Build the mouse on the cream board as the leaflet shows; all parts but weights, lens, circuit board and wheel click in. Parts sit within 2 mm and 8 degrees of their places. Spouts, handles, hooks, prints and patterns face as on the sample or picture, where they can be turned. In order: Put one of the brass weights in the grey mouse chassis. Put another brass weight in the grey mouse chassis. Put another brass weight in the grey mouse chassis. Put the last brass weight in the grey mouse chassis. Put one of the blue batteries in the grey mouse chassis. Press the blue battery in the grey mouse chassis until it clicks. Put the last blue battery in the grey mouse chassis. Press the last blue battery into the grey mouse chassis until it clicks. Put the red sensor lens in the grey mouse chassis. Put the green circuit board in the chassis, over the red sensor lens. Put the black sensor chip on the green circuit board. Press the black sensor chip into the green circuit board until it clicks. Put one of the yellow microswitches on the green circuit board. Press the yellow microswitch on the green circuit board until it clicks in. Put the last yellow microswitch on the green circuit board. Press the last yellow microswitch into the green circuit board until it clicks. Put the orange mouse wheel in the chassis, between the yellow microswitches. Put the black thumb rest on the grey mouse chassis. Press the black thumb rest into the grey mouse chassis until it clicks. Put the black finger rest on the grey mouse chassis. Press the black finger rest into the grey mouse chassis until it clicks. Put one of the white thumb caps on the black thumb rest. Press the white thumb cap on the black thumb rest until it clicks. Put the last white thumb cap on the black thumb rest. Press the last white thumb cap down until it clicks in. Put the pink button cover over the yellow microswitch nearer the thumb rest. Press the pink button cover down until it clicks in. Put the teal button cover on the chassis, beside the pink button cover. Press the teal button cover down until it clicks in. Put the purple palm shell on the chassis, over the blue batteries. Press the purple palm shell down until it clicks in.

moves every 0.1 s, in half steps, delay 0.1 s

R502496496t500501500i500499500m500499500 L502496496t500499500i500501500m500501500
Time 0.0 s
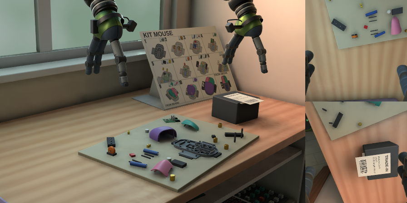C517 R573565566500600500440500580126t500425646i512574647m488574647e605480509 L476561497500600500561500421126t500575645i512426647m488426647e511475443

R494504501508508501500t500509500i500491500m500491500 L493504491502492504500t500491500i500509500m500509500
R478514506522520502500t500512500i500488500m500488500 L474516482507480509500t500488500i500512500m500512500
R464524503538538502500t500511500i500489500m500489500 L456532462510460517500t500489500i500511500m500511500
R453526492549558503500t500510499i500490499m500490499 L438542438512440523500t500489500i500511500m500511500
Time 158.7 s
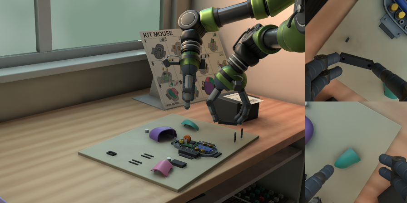C517 R531595563500600500510500599071t500456646i512543646m488543647e607502556 L557600535500600500400500506047t500533645i512467647m488471646e588516456

L421512427500568502500
L443528447502550502500
L469546469502528502500
L489546487500512502500
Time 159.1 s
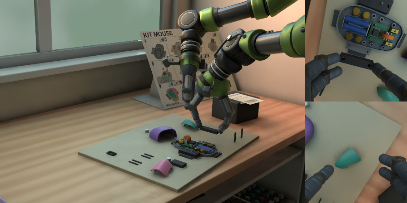C517 R531595563500600500510500599071t500456646i512543646m488543647e607502556 L543604523500600500410500544047t500533645i512467647m488471646e592516442

hold
L502510500
L502502500
hold
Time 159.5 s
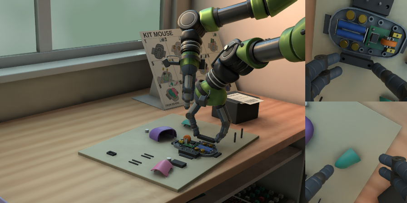C517 R531595563500600500510500599071t500456646i512543646m488543647e607502556 L543607523500600500411500545047t500533645i512467647m488471646e592516443

hold
L502504500498498500500
L502508502494498503500
L502512502
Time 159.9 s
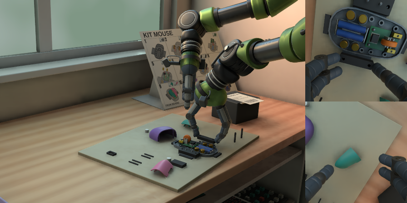C517 R531595563500600500510500600071t500456646i512543646m488543647e607502556 L543608523500600499411500545047t500533645i512467647m488471646e592516444

L502512500
L502510500
L502510500
L502506500
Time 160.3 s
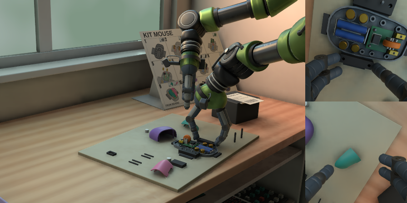C517 R531595563500600500510500599071t500456646i512543646m488543647e607502556 L543610523499600497410500545047t500533645i512467647m488471646e591516445

hold
hold
Lt500497500i500505499m500501500
Lt500499500i500502500
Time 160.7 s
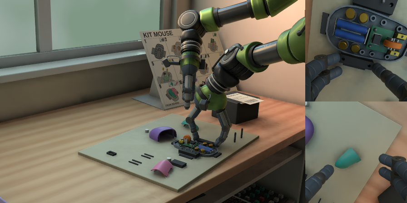C517 R531595563500600500510500600071t500456646i512543646m488543647e607502556 L543611523499600497410500545047t500533645i512467647m488471646e591516446

Lt500501500i500499500m500499500
Lt500502500i500498500m500497500
Lt500503500i500496500m500495500
Lt500503500i500497500m500496500
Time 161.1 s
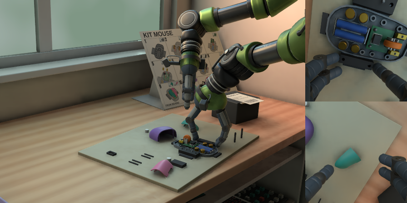C517 R531595563500600500510500599071t500456646i512543646m488543647e607502556 L543611523499600497410500545050t500535645i512465647m488470646e591516446

Lt500502500i500498500m500496500
Lm500497500
Li500501499
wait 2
L502492500
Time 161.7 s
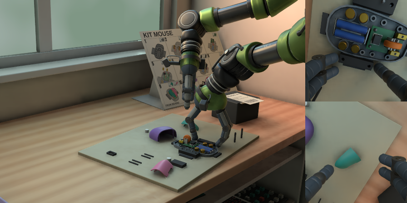C517 R531595563500600500510500599071t500456646i512543646m488543647e607502556 L543611523499600497410500545055t500537645i512464646m488465646e591516446

L504482498
L517474488502500500500
L530470477
L543480468504500498500
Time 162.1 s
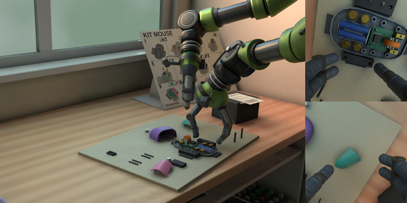C517 R531595563500600500510500599071t500456646i512543646m488543647e607502556 L544608522499600498410500544055t500537645i512464646m488465646e591516444

L543492468504500498500
L532502477
L515502489502500500500
hold
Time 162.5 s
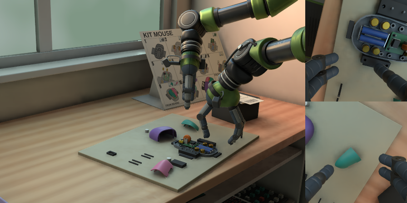C517 R531595563500600500510500600071t500456646i512543646m488543647e607502556 L551606517500600500410500545055t500537645i512464646m488465646e594515436

L502500500
hold
hold
L502506498
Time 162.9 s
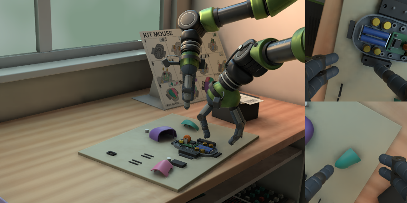C517 R531595563500600500510500599071t500456646i512543646m488543647e607502556 L551607517500600500410500544055t500537645i512464646m488465646e594515436

L502512500
L502518500
L502518500
L502518498
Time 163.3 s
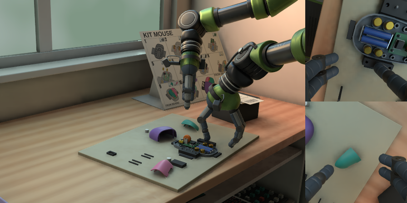C517 R531595563500600500510500600071t500456646i512543646m488543647e607502556 L551609517500600500410500544055t500537645i512464646m488465646e594515436

L504522498
L504526496t500501501
L504530496
Lt500502502m500499501
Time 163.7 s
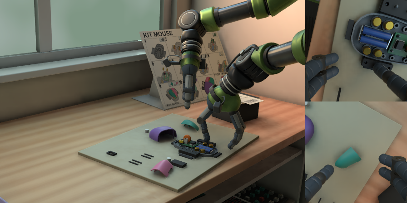C517 R531595563500600500510500600071t500456646i512543646m488543647e607502556 L550610517497600502410497544053t500535644i512464646m488465646e594515437

hold
L506514495t500504503
L506500495
L504488496t500505503
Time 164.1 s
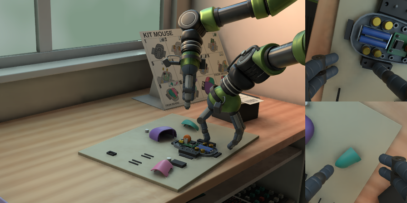C517 R531595563500600500510500599071t500456646i512543646m488543647e606502556 L550609517496600502410496544054t500535645i512464646m488464647e593515436

L502480498
L502480500
Lt500499499
Lt500498499
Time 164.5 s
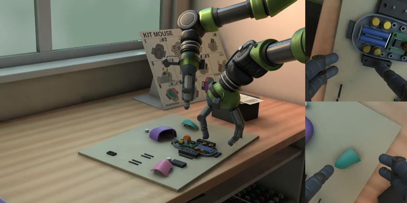C517 R531595563500600500510500599071t500456646i512543646m488543647e607502556 L550607517499600500410499544058t500539647i512464646m488464647e594515436

hold
Lt500499499
L498496498t500496499i500504500m500505499
L481478486500496500500t500487499i500512500m500512499
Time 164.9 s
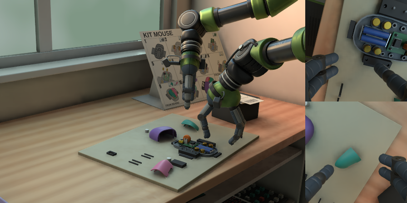C517 R531595563500600500510500600071t500456646i512543646m488543647e607502556 L551606517500600500410500544056t500537646i512464646m488464647e594515436

L463460473500488500500t500488500m500512500
L446458463500460500500t500488500i500512500m500512500
L440472459500430500500t500488500i500511500m500511500
L436486458500406500500t500496499i500502500m500503499
